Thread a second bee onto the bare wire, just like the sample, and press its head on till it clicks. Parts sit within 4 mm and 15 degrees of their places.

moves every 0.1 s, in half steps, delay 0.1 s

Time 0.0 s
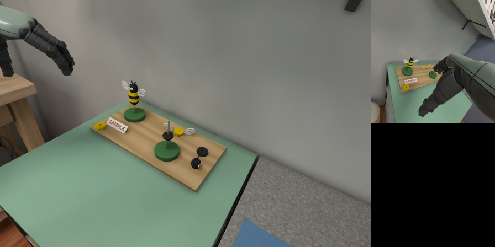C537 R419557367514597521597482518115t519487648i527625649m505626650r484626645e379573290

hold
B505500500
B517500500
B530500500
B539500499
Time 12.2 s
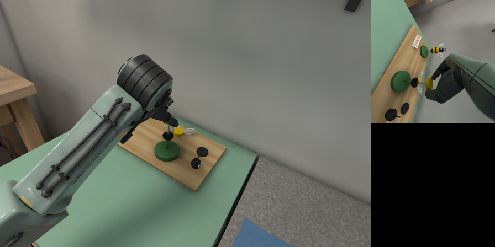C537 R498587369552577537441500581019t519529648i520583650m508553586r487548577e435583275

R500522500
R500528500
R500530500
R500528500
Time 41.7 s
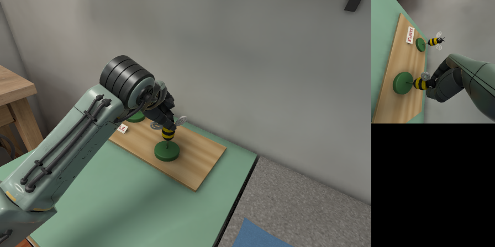C537 R498590369555580524464497593011t519532648i521579650m506545624r487548577e430586276

R502498499
R502498499
Rm501499501
R501500502m501497500
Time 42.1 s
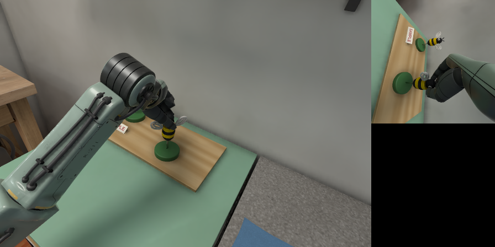C537 R498589369555580523464498593011t519533648i521580650m506547626r487548577e431585276

Rm501497500
hold
hold
R500500500t500501500i500499500
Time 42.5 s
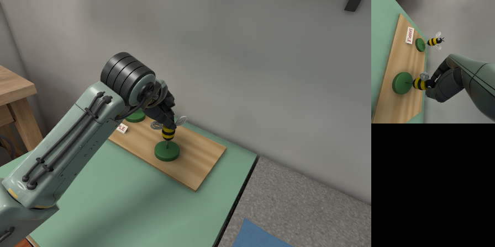C537 R498589369555580523464498593010t520532649i520579650m508544626r487548577e431585276

R500498500t500501500i500501500
R500496500t500499500m500501500
R500494500i500501500
R495486496t500498500i500501500
R488474493i500502500m500499498
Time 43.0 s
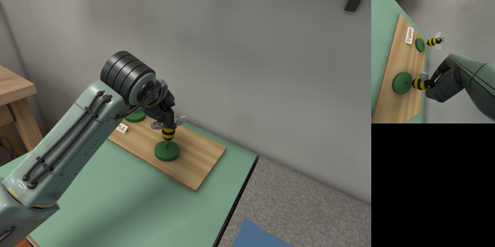C537 R498589369555581523464498593012t519531649i520580650m508544626r487548577e431585277

R482460488501500497500t500496500i499505500m500500483r500500501
R475450480499500496500t500494500i499508500m500502474r500500502
R466446470501500494500t500491500i499509500m500505477
R459444463500500493500t500490500i499510500m500506484
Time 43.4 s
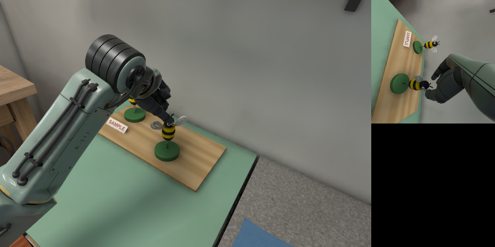C537 R494580367556579524463498593018t519527649i520585650m508544609r487548578e430585277

R459452460500500493500t500492500m500503494
R463458462500500493500m500503494
R469462468m500502496
R474468474499502498500m500502497
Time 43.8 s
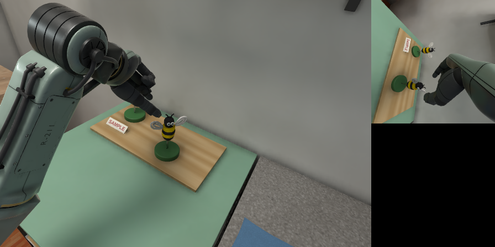C537 R486569358561575525463499593036t519517649i519595650m508550593r487548579e427587275

R480474480499502498500m500501499
R483478485499500498500m500501499
R492486491
R498496497
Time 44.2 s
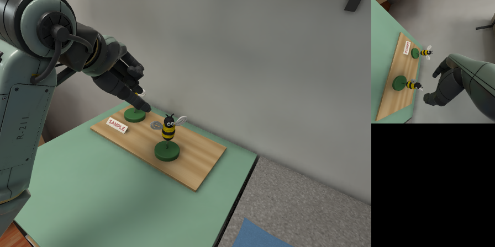C537 R481562353562574524464500593038t519517649i519595650m508552590r487548579e427587276

hold
hold
hold
hold
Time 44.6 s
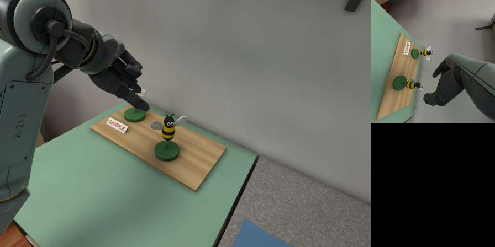C537 R480562353562574524464500593038t519516649i519595650m508552589r487548579e427587276

hold
hold
hold
hold
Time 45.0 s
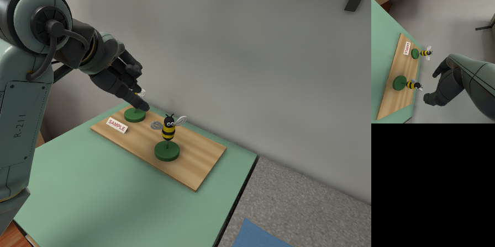C537 R480562353562574524464500593038t519516649i519595650m508552589r487548579e427587276

done
